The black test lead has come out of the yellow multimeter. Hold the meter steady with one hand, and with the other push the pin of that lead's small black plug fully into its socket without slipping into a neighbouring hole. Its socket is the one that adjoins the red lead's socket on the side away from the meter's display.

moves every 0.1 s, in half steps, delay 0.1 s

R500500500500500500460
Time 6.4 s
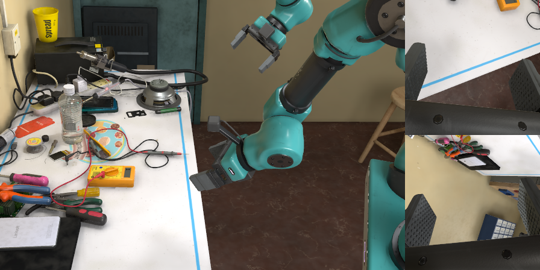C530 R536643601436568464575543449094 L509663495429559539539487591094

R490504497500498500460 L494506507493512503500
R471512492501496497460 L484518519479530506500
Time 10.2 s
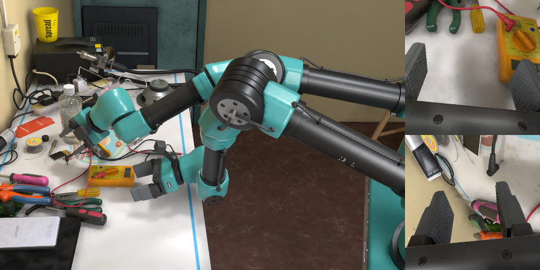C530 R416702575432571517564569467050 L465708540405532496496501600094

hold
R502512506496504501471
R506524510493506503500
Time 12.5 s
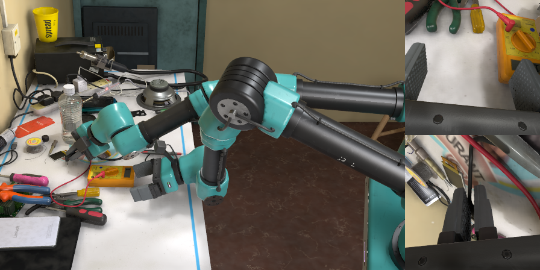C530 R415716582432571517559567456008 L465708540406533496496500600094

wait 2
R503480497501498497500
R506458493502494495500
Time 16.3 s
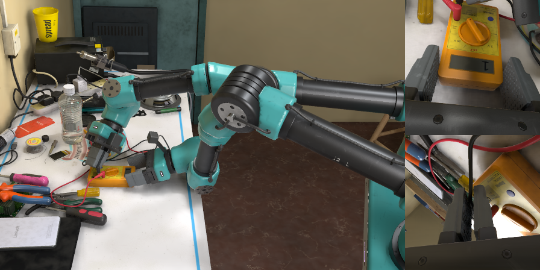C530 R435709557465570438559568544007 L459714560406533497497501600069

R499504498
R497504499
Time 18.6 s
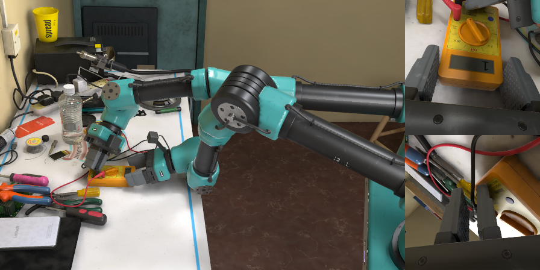C530 R434711557465571438559568544013 L459714561406533497497501600069

R501502502511506500500
R501500504520514503500
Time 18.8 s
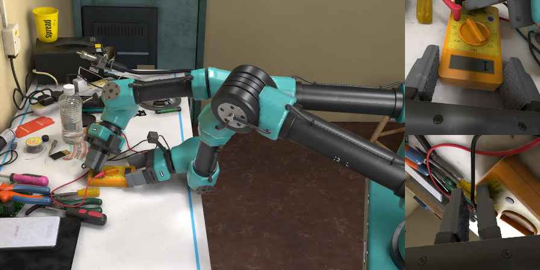C530 R434711557465571439559567544012 L459714561406533497497501600069

R503498503525518503500
R503496503527518502500
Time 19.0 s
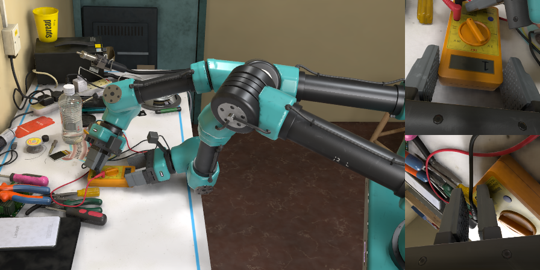C530 R434711558460576448562564546013 L459714560405533497497501600069

R503496501527516502500
R501496502525516503500
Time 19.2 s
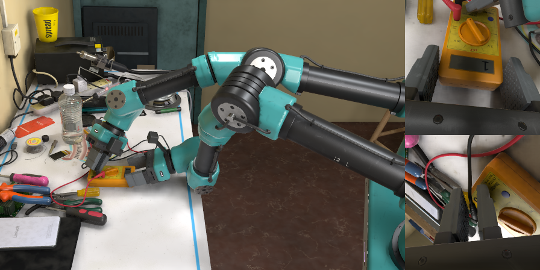C530 R435711558457580458564560548013 L459714560406533497497500600069

R500494500517512504500
R500496500
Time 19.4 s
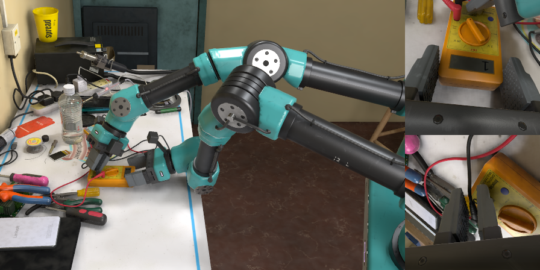C530 R435710558454583468566556550013 L459714560405533497497500600069

R499500498502500499500
R499500498500500500487
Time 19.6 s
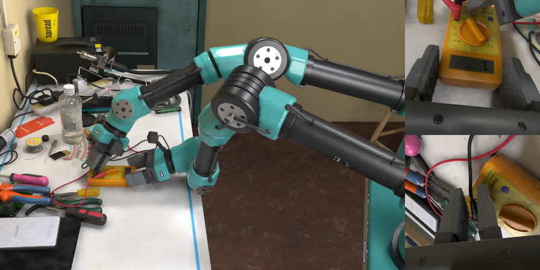C530 R435710558453583469566556550013 L459714560406533497497501600069

R500500500500500500500
hold
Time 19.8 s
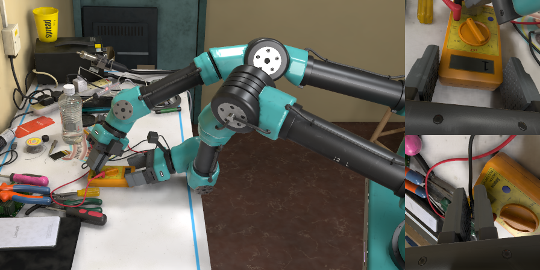C530 R435710558453583469566556550008 L459714560405533497497500600069

R500500500
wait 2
R501502502
R503506501
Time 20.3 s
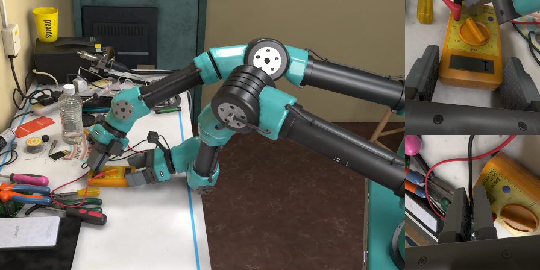C530 R435710558453583469566556550008 L459714560405533497497500600069

R503508501
R503512501
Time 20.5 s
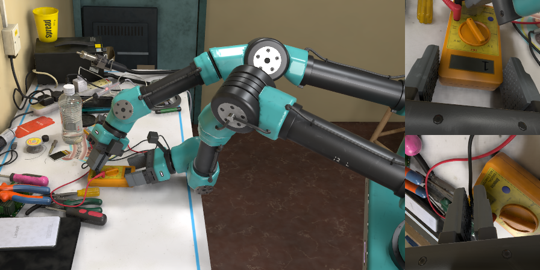C530 R435710558453582469566556549008 L459714560405533497497500600069

R503516501
R503518501
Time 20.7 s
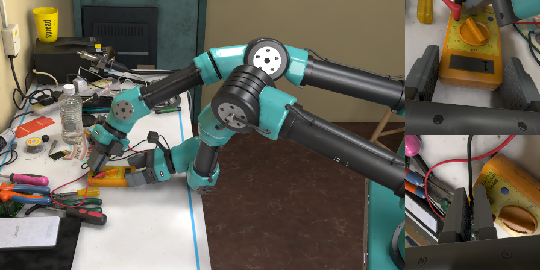C530 R435711558453582469566557549008 L459714560406533497497500600069

R504520499
R504520499
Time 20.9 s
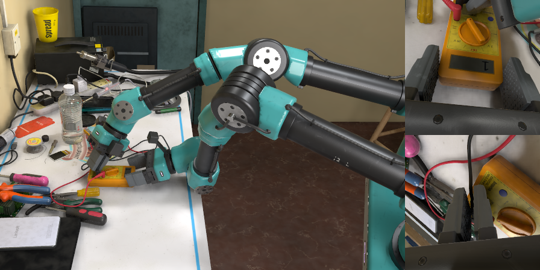C530 R435711559452582469566557549008 L459714560406533497497500600069

R504516499
hold
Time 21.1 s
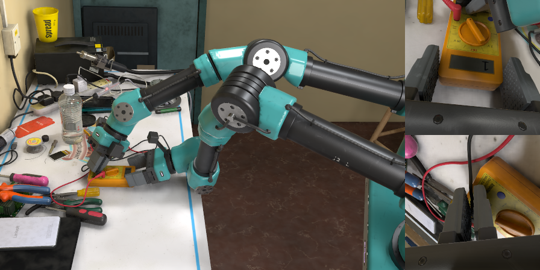C530 R435712558452582469566557549008 L459714560406533497497500600069

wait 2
R504518499
R504520499
hold
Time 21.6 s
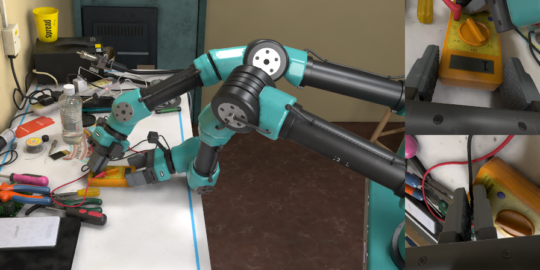C530 R435712559452582469566557549008 L459714560406533497497500600069

hold
R503514497
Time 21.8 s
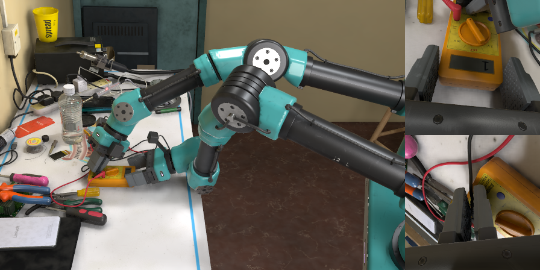C530 R435712559452582469566557549008 L459714560406533497497500600069

R504508499
R502502499
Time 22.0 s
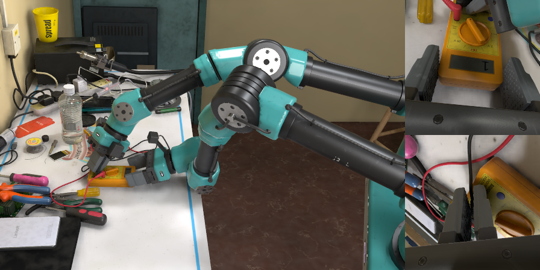C530 R435712559452582469566557549008 L459714560406533497497500600069

R500498500
hold
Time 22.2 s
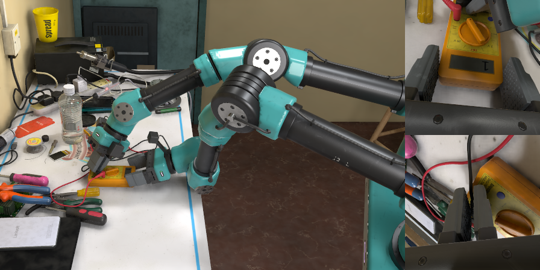C530 R435712559453582469566556550008 L459714560406533497497500600069

hold
hold
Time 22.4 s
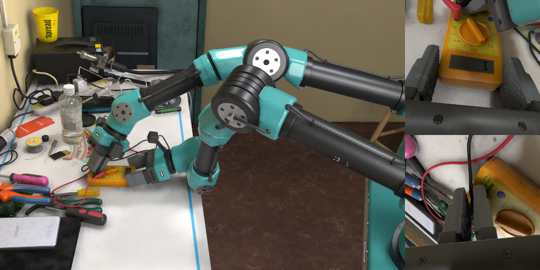C530 R435712559453583469566556550008 L459714560406533497497501600069

hold
R500498500500500500510
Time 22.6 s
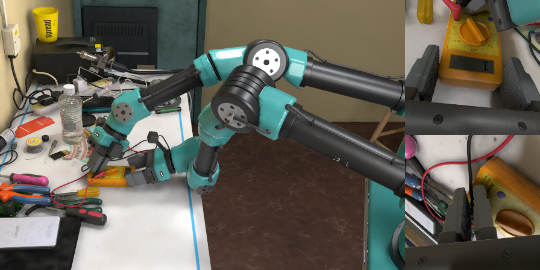C530 R435712558453583469566556550008 L459714560406533497497501600069

R499498498500500500505 L500500500502500499515
hold
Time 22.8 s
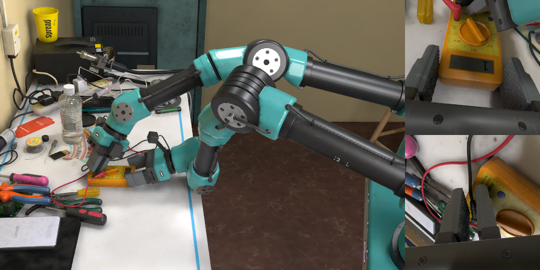C530 R435712558453583470566556550014 L459714560406533497497500600069

L500500500500500500500
hold
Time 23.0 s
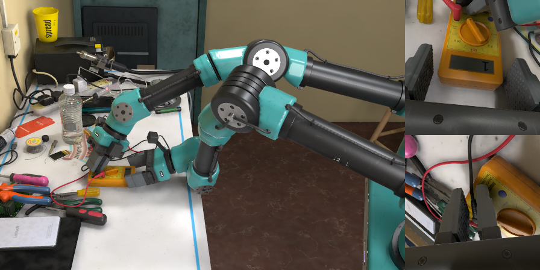C530 R435712558453583469566556550013 L459714560406533497497500600084

R501498502
R507490506
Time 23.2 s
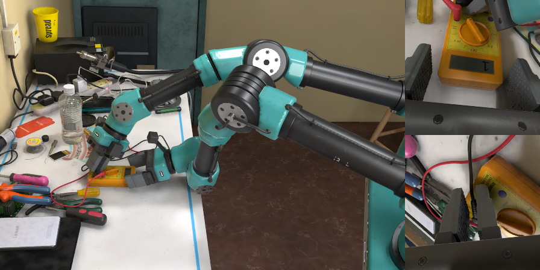C530 R435712558453583469566556550013 L459714560406533497497500600084

R514478509
R519462516 L509494501
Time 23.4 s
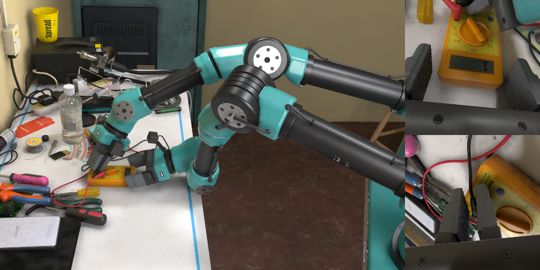C530 R436710559453583469566556550013 L459714560406533497497500600084

R524452523500500500540 L519484499
R526442535500500500540 L530474499
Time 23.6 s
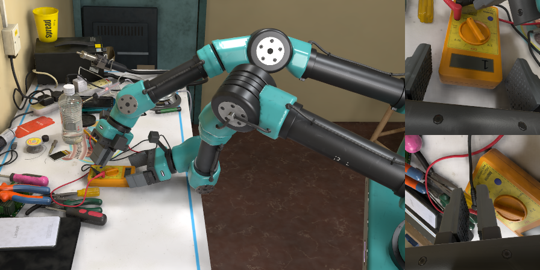C530 R438706561453583469566556550013 L460713560406533497497500600084

R529438547499500498540 L537470496500500500510
R540442558499500498540 L544466481
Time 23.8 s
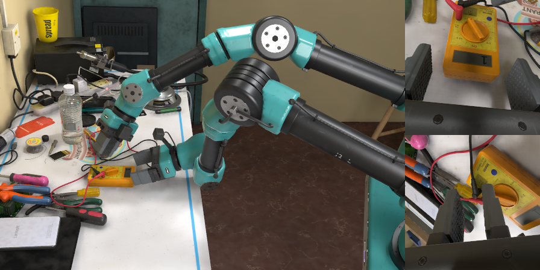C530 R440701564453583469566556550023 L463711560406533497497500600084

R552452561500500500540 L549468461
R564466561500500500540 L552468446
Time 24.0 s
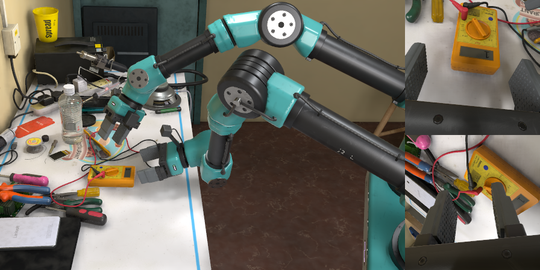C530 R446693572453583469566556550046 L469706557405533497497500600094

R575480561500500500540 L553468437
R576488558500500500535 L550470435
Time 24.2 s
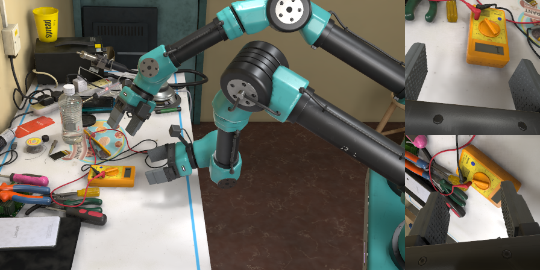C530 R454690578453583469566556550064 L475702551405533497497500600094

R573490555 L549472438
R567492551 L543476445
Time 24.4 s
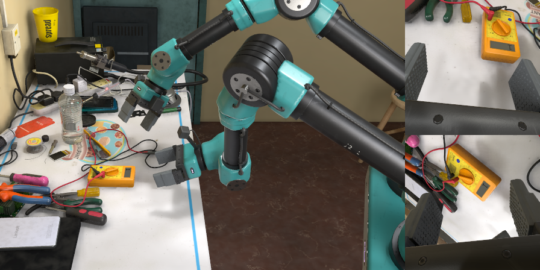C530 R462689585452582469566557549082 L481699544405533497497500600094

R557494542 L535480452
R545496532 L528484461
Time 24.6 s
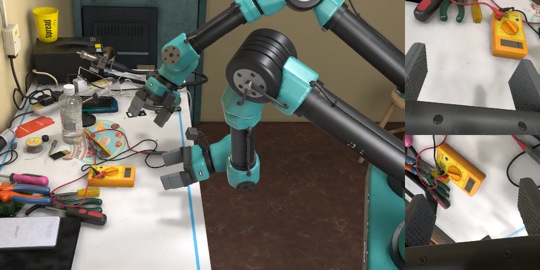C530 R468688589452582469566557550094 L484697539406533497497500600094

R534496526 L521488472
R519498516 L513492484
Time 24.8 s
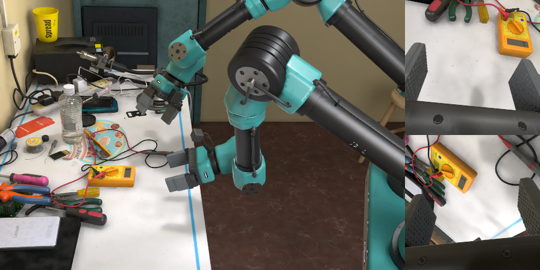C530 R474687593452582469566557549094 L488695534406533497497500600094

hold
hold
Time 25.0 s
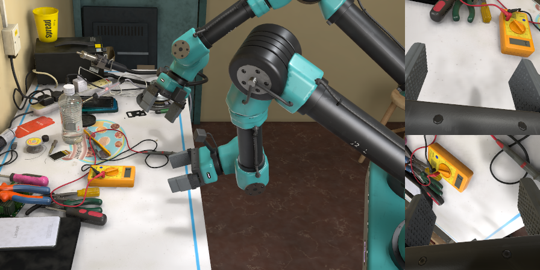C530 R475687594452582469566557549094 L489694533406533497497500600094

hold
hold
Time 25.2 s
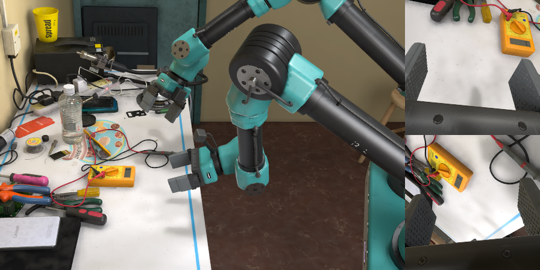C530 R475687594453583469566556549094 L489694533406533497497500600094

hold
hold
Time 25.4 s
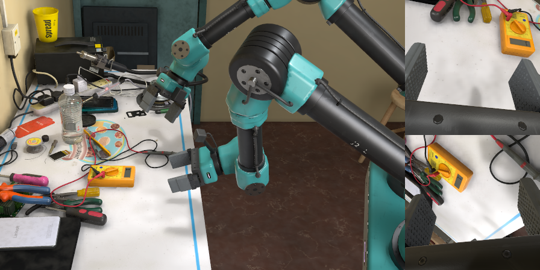C530 R475687594453583469566556550094 L489694533406533497497500600094

hold
hold
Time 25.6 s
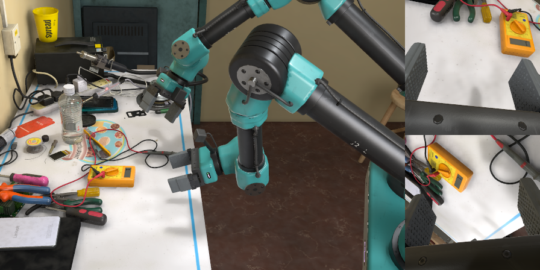C530 R475687594453583469566556550094 L489694533406533497497500600094

hold
hold
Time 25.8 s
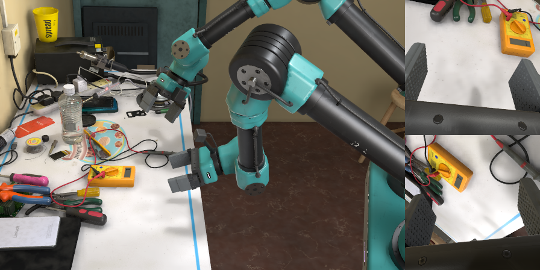C530 R475687594453583469566556550094 L489694533406533497497500600094

done
